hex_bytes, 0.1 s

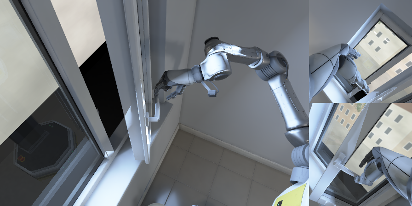R 23 643 510, -43 90 2, -90 -43 3, 20, tips 14 25 134, 16 76 135, 7 47 80, -11 43 71. L 11 422 47, -34 17 92, 94 5 34, 104, tips 9 10 133, 25 -112 135, 6 -113 135, -11 -113 131. Camera 2108, -1 80 59, 100 2 0

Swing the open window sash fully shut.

8027F7833800800800CDE800800800800800800800800800800800800800800800800800800000800800800800800800800800800800800800
